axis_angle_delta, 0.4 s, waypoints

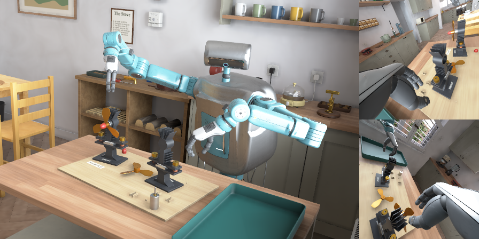R 612 -179 339, 0 1 -100, 57 82 1, 32, tips 15 23 125, 21 70 125, 4 71 125. L 500 281 193, -11 -33 -94, -95 30 1, 32, tips 15 -23 125, 21 -70 126, 4 -70 125. Base. Camera 1381 1263 707, -60 -75 -29, -79 60 7

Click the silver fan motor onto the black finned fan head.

right position: 0.0 0.1 0.0; rotation: -0.99 0.12 0.02 0.1; gripper: 3.2; thumb: 0.0 0.0 0.0; index: 0.0 0.0 0.0; middle: 0.0 -0.1 0.0
left position: 0.0 0.1 0.0; rotation: -1.00 -0.04 -0.02 0.1; gripper: 3.2; thumb: 0.0 0.0 0.0; index: 0.0 0.0 0.0; middle: 0.0 0.0 0.0
base: 0.9 0.4 10.7
